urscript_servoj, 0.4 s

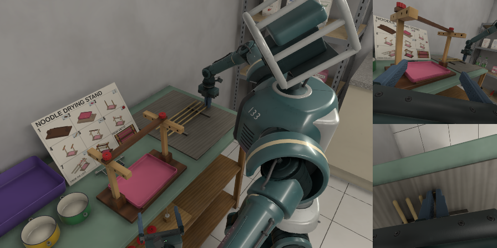R joints 67 81 -113 57 116 -51 87, 304 -675 29, 0 0 -100, -87 49 0, 7. L joints 61 55 -124 93 49 61 3, 387 146 123, 38 -92 12, -92 -39 -3, 110. Torso joints 456. Base. Camera 194 700 932, 13 -79 -60, -99 -16 -1
servoj([1.1767, 1.4101, -1.9640, 0.9914, 2.0162, -0.8969, 1.5146]) # right
rq_move(240) # right
servoj([1.0563, 0.9604, -2.1692, 1.6156, 0.8587, 1.0725, 0.0472]) # left
rq_move(0) # left
set_torso([0.456])
set_base([0.000, 0.000, 0.0000])

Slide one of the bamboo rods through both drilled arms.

servoj([1.2678, 1.4923, -1.9206, 1.0922, 1.8893, -0.9872, 1.5860]) # right
rq_move(255) # right
servoj([1.0572, 0.9617, -2.1699, 1.6172, 0.8581, 1.0711, 0.0474]) # left
set_base([0.000, 0.000, -0.0001])
